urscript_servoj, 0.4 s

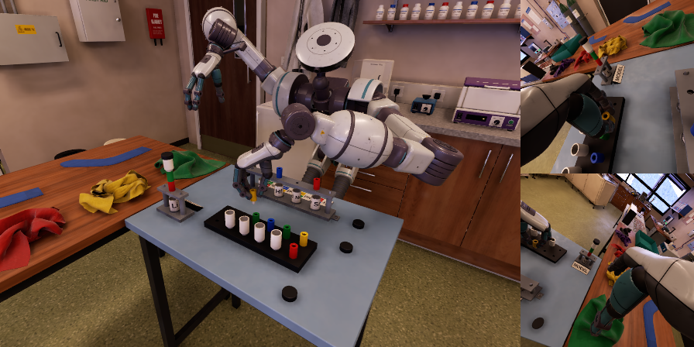R joints 20 134 37 119 102 -57 58, 659 -219 1150, 0 0 -100, 100 0 0, 119, tips 21 -14 152, 30 130 154, 6 130 155. L joints 116 43 -66 98 85 -71 -1, 808 102 951, 0 0 -100, -60 80 0, 10, tips 21 -40 153, 34 -70 156, 9 -71 155. Torso joints 285. Camera 1387 544 1374, -73 -52 -45, -59 81 1
servoj([0.3532, 2.3421, 0.6375, 2.0846, 1.7881, -1.0006, 1.0112]) # right
rq_move(0) # right
set_thumb([0.021, -0.014, 0.152]) # right
set_index([0.030, 0.130, 0.154]) # right
set_middle([0.006, 0.130, 0.155]) # right
servoj([2.0223, 0.7573, -1.1500, 1.7033, 1.4866, -1.2378, -0.0196]) # left
rq_move(234) # left
set_thumb([0.021, -0.040, 0.153]) # left
set_index([0.034, -0.070, 0.156]) # left
set_middle([0.009, -0.071, 0.155]) # left
set_torso([0.285])

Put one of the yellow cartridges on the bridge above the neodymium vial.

servoj([0.3538, 2.3427, 0.6373, 2.0854, 1.7873, -1.0008, 1.0120]) # right
servoj([2.0253, 0.9310, -1.1111, 1.9611, 1.5032, -1.2704, 0.1721]) # left
rq_move(255) # left
set_thumb([0.023, -0.056, 0.148]) # left
set_index([0.032, -0.061, 0.152]) # left
set_middle([0.008, -0.064, 0.151]) # left
